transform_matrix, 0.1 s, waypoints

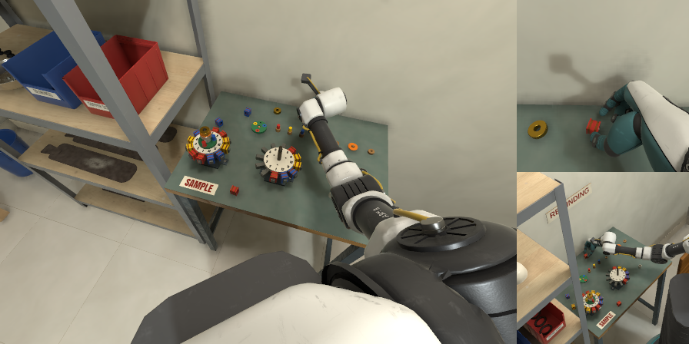R 611 -489 841, 44 24 -87, 48 -87 0, 17, tips 15 24 124, 16 69 125, 6 44 74, -10 40 66, -21 39 59. Base. Head -25 55. Camera 69 -35 1454, 49 -24 -84, -42 -91 1
matrix: 0.758 0.485 0.435 0.611 0.420 -0.875 0.242 -0.489 0.498 -0.001 -0.867 0.841; gripper: 0.017; thumb: 0.015 0.024 0.124; index: 0.016 0.069 0.125; middle: 0.006 0.044 0.074; ring: -0.010 0.040 0.066; little: -0.021 0.039 0.059
base: 0.000 0.000 0.000
head: -0.431 0.965

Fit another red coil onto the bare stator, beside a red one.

matrix: 0.760 0.483 0.436 0.617 0.419 -0.876 0.240 -0.486 0.497 0.000 -0.868 0.827; gripper: 0.008; thumb: 0.015 0.030 0.123; index: 0.016 0.064 0.124; ring: -0.010 0.040 0.065
head: -0.414 0.965
